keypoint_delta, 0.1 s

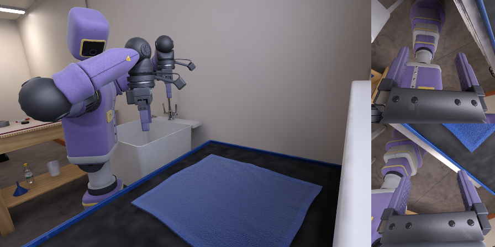R -112 126 504, 0 100 0, 10 0 -100, 68. L -71 84 765, 0 100 0, 10 0 -99, 68. Camera 293, -2 26 96, 100 7 0

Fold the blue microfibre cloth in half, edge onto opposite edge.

R498518500501500501501500501 L499517500500501501500501501
